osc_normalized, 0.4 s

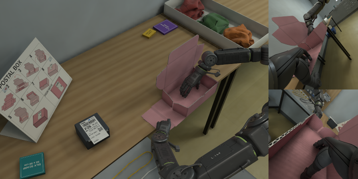R 507 -21 14, 1 2 -100, 6 100 2, 81, tips 13 -11 103, 18 88 105, 3 89 105, -10 90 102, -23 87 86. L 427 244 -7, 21 -32 -92, -52 76 -38, 26, tips 13 -12 91, 13 -66 91, 5 -36 63, -8 -34 56, -18 -33 50. Base. Camera -7 832 1076, 50 -44 -74, -65 -76 1

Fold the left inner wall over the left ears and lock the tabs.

[-0.002, 0.000, 0.001, 0.000, 0.000, 0.000, -1.00, 0.000, 0.000, 0.000, 0.000, 0.000, 0.000, 0.000, 0.000, 0.000, 0.000, 0.000, 0.000, 0.000, 0.000, 0.000, 0.017, 0.002, 0.036, 0.351, 0.191, 0.035, 0.38, 0.007, 0.003, 0.000, -0.002, -0.006, 0.004, 0.001, 0.003, 0.008, 0.002, -0.004, -0.005, -0.002, 0.000, 0.005, 0.000, 0.000, 0.000]
